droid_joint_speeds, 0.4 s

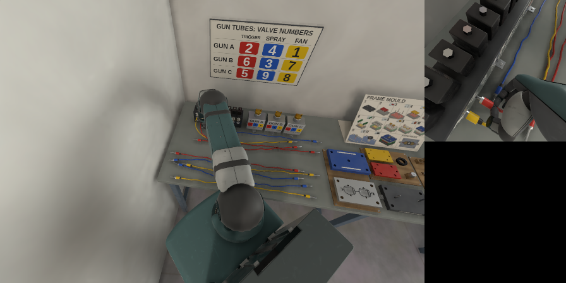R joints 26 80 61 28 122, 671 -269 40, 64 25 -72, -56 -48 -67, 0, tips 17 37 105, 19 54 107, 7 44 68. Torso joints 832. Base. Head -37 55. Camera -4 132 953, 46 -34 -82, -60 -80 0

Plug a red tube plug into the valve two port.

[0.01, 0.10, -0.25, 0.15, -0.01, 1.00, 0.000, 0.000, 0.000, 0.001, -0.003, 0.002, 0.000, 0.000, -0.008, 0.000, -0.002, 0.000, 0.000, 0.00, 0.00]
